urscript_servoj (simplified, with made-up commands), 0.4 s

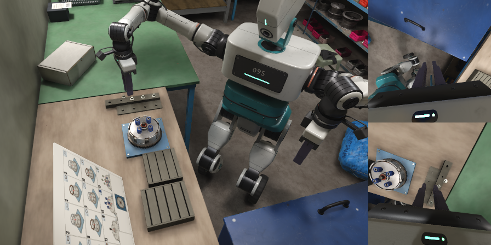R joints -25 107 38 101 -72 98 -128, 392 -441 118, 1 1 -100, -51 -86 -2, 25. L joints 142 48 -116 102 -55 98 -51, 399 249 206, 0 0 -100, 99 -17 0, 20. Torso joints 278. Base. Camera 989 171 855, -58 -33 -74, -54 84 5
right: servoj([-0.4429, 1.8618, 0.6683, 1.7677, -1.2611, 1.7044, -2.2339])
right: rq_move(206)
left: servoj([2.4789, 0.8378, -2.0256, 1.7794, -0.9553, 1.7150, -0.8920])
left: rq_move(215)
set_torso([0.278])
set_base([0.000, 0.000, 0.0000])

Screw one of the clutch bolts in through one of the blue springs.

right: servoj([-0.3518, 1.6186, 0.5938, 1.7607, -1.4773, 1.7960, -2.3842])
left: servoj([2.4787, 0.8392, -2.0263, 1.7795, -0.9566, 1.7151, -0.8930])
